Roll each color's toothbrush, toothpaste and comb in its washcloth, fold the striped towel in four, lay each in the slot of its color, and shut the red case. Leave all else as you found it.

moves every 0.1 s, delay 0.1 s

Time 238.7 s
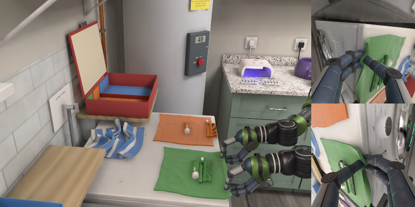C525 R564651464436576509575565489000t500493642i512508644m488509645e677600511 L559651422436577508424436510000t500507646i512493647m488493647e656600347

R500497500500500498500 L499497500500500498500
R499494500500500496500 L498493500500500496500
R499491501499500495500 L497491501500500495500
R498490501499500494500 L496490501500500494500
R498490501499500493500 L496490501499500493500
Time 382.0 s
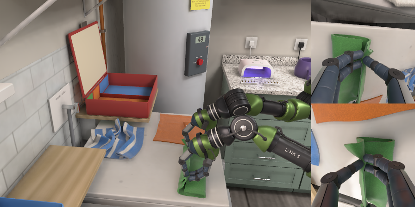C525 R533640468465594505593535488000t500492642i512509644m488509645e651608488 L526640425465593504407464513000t500508643i512492645m488492645e636608377

R509499499500500502500 L510499499
R508498499 L508499499501500501500
L506498499500500501500
hold
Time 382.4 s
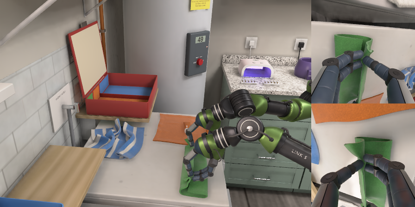C525 R536640468463593505592537488000t500492642i512509644m488509645e654608489 L529640425463593505408463513000t500508643i512492645m488492645e639608375

hold
hold
hold
hold
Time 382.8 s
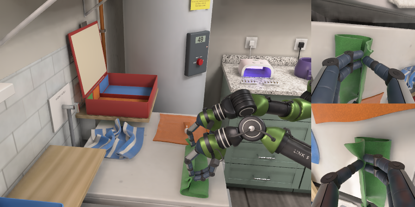C525 R536640468463593505592537488000t500492642i512509644m488509645e654608489 L530640425463593505408463513000t500508643i512492645m488492645e639608375

R501502500499501495500 L502502500499500495500
R502504500499501490500 L503504500499500490500
R501504500498500487500 L502505499498500487500
R501503500498500487500 L502504499498500487500t500490495
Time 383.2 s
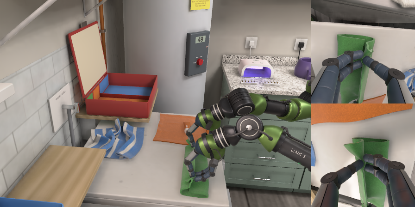C525 R536641468472596504595529487000t500492642i512509644m488509645e650608488 L530641425472596504405471513000t500508643i512492645m488492645e636608377

R501501500498500489500 L502501499498500489500t500491496i500507498m500507497
R502500500499500491500t500507497i500494498m500493497 L502500500499500490500i500506498
R502499500499500492500t500505499i500496499m500495499 L502499500499500492500t500495498i500504499m500504498
R502500500500500493500t500504499i500497499m500496499 L501499500499500493500t500503500i500497500m500498500
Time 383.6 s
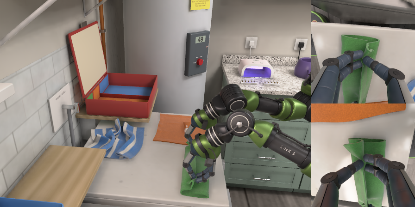C525 R537642468484599502598517486000t500492642i512509645m488509645e645608486 L531642425484599502402484514000t500508643i512492645m488492645e631608380

R501500500499500494500t500501500i500499500m500498499 L501500499499500494500t500508502i500494501m500494501
R501500500499500494500t500495502i500504501m500503500 L501500499499500494500t500509502i500492501m500493501
R502500500499500493500t500490503i500508502m500508501 L502500500499500493500t500509502i500493501m500492501
R503500499499500492500t500490502i500507501 L503500500499500492500i500495501
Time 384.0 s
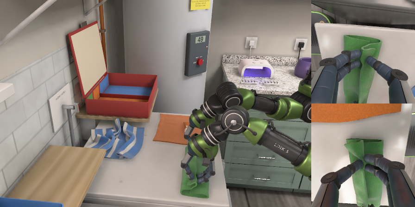C525 R537642467492600501599509486007t500488644i512512646m488512646e641608485 L531642425492600501401492514015t500517645i512485646m488485646e627608382

R504499499499500493500t500491501i500507501m500507501 L505500500499500493500i500496500m500496500
R506499499499500494500t500496500i500504500 L506499499499500494500t500502500
R508500499t500497500m500503500 L508500499i500498500
R510499499500500498500t500499500 L510499499
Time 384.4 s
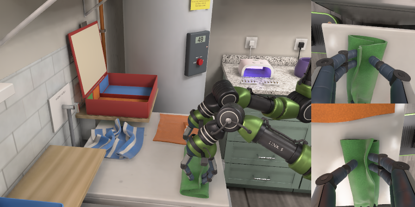C525 R539642467499600500599501486022t500480645i512519647m488519647e639607485 L533642424499600500401499514022t500520646i512481646m488481646e625607383

R512499498 L512499499
R513499498t500499500i500501500m500501500 L513499498m500499500
R513500498 L512499498
R511499499t500499500i500502500m500501500 L511499499t500502500i500498500m500498500
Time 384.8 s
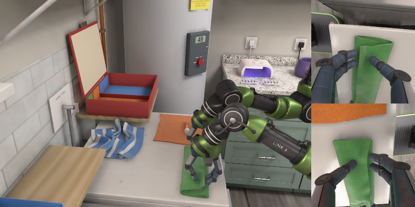C525 R543642467500600500599500486024t500479645i512520647m488520647e642608486 L537642424499600500401500514023t500521646i512481646m488480646e628608381

R509497499t500499500m500501500 L509497499
R507495499t500497500i500503500m500503500 L508495499t500503500i500497500m500497500
R506491499 L506491499
R505488499t500496500i500504500m500504500 L505488499t500503500i500496500m500496500
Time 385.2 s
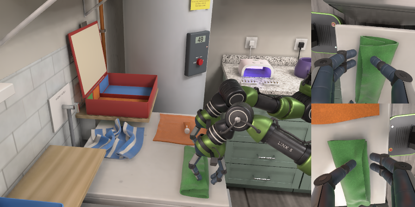C525 R546641466500600500599500486029t500476645i512522647m488522647e643608486 L540640424500600500401500514029t500523646i512478646m488478646e630608381

R505485499 L504486499t500503500
R504485499 L504485500t500502500
R502488500 L502488500
hold
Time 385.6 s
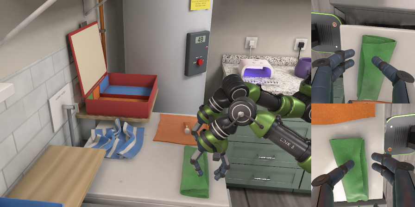C525 R547636466500600500599500486034t500474645i512525647m488525647e643608486 L541636423500600500401500514034t500526646i512475647m488475647e630608381

hold
hold
R498500498t500496500i500504500m500504500 L498500502t500504500i500496500m500496500
R494500496 L495500505
R491500495t500492500i500508500m500508500 L493500507t500508500i500492500m500492500
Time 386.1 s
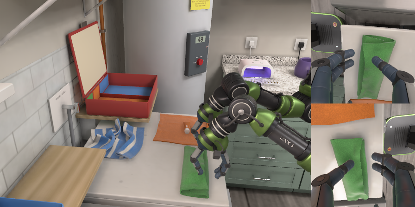C525 R546635466500600500599500486038t500472645i512527647m488527647e642608486 L540635424500600500401500514038t500528646i512473647m488473647e628608381

R491501496t500497500i500503500m500504500 L493501507t500503500i500497500m500497500
R491501496t500492500i500509500m500509500 L493502507t500509500i500491500m500491500
R492502496t500496500i500504500m500504500 L494502506t500504500i500496500m500496500
R493502495t500490500i500510500m500509500 L494502506501499500500t500510500i500490500m500490500
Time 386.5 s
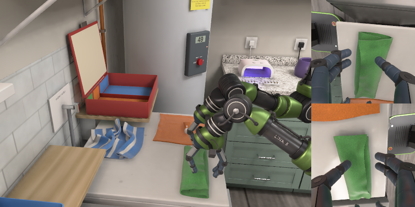C525 R543636464500600500599500486053t500465646i512534647m488534647e639607485 L537636426500600500401500514053t500536646i512466647m488466647e626607383

R493503495t500497500i500503500m500503500 L495503506t500503500i500496500m500497500
R493502495t500491500i500509500m500510500 L495503506t500509500i500491500m500491500
R493503496t500497500i500504500m500504500 L495503506500500500500t500504500i500496500m500496500
R494504496t500490500i500510500m500510500 L495504506t500510500i500490500m500490500
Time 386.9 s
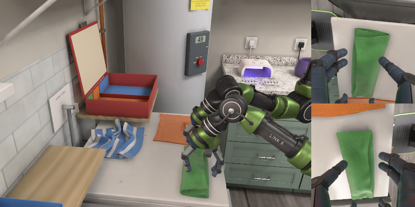C525 R540637463500600500599500486068t500457646i512542647m488542647e636607484 L535637428500600500401500513068t500543646i512458647m488458647e624607384

R494505495t500496500i500504500m500504500 L495504507t500504500i500496500m500496500
R494506494t500489500i500511500m500511500 L496506507t500510500i500490500m500489500
R494507494t500496500i500504500m500504500 L495507507t500504500i500496500m500495500
R495509495t500490500i500510500m500510500 L496508506t500510500i500490500m500490500
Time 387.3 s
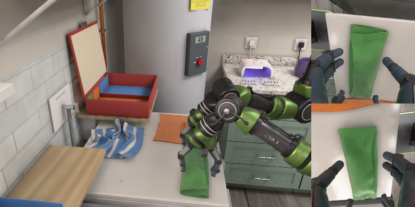C525 R537639461500600500599500486086t500448646i512551647m488551647e634607483 L533639431500600500401500513085t500552646i512450647m488449647e622607386

R495509496t500495500i500505500m500505500 L496509506t500505500i500495500m500495500
R496510496t500493499i500507499m500507499 L498510505t500507500i500493500m500493500
R497509497 L499510504
R499510498t500497500 L500510502
